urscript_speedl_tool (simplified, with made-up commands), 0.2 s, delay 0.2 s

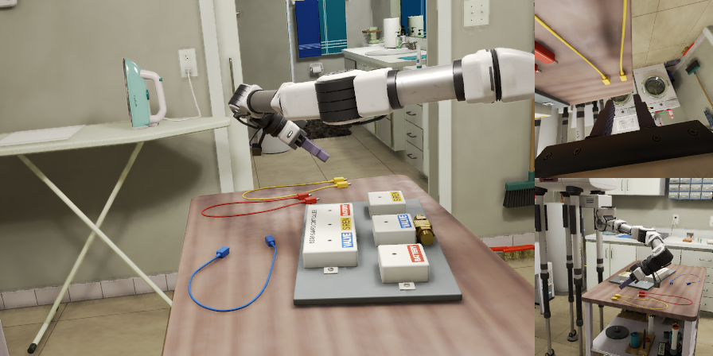R 100 340 1358, 75 65 10, -12 0 99, 33. Base. Camera 420, -2 27 96, 100 9 0

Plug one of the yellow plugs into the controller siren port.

speedl(in_tool([0.002, 0.000, 0.002, 0.00, 0.00, 0.00]), a=5)
rq_move(178)
set_base([0.000, 0.000, 0.00])
